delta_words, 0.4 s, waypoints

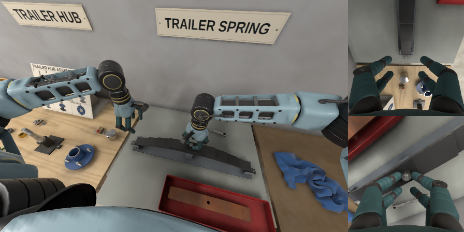R 90 475 251, 0 100 0, -71 0 70, 17, tips 18 -15 131, 19 17 131, -19 16 131, -19 -16 131. L -175 397 299, 0 100 0, -23 0 -97, 56, tips 19 36 131, 19 -36 131, -19 -36 131, -19 36 131. Base. Camera 607, 0 76 65, 100 0 0

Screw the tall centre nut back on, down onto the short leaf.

R left 1 away 2 ccw 8 close 17t500513494i500478490m500480491r500520491 L right 0 tipaway 0 open 1t500501500i500500500m500500500r500500500
